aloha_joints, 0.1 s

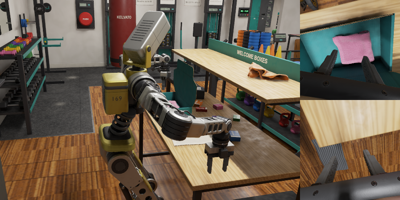R joints 60 89 -77 121 -100 75 -57, 316 -384 82, 0 0 -100, 100 0 0, 59. L joints 77 90 -76 86 90 -90 -29, 354 562 169, 0 0 -100, 42 91 0, 56. Torso joints 383. Base. Camera -219 -1322 750, 23 92 -33, 97 -24 2
[1.336, 1.576, -1.334, 1.500, 1.572, -1.576, -0.506, 0.51, 1.039, 1.554, -1.350, 2.114, -1.742, 1.312, -0.989, 0.54, 0.383, 0.000, 0.000, 0.000]

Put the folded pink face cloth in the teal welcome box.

[1.320, 1.550, -1.337, 1.499, 1.567, -1.556, -0.630, 0.51, 1.039, 1.554, -1.350, 2.114, -1.742, 1.312, -0.989, 0.54, 0.383, 0.000, 0.000, 0.000]
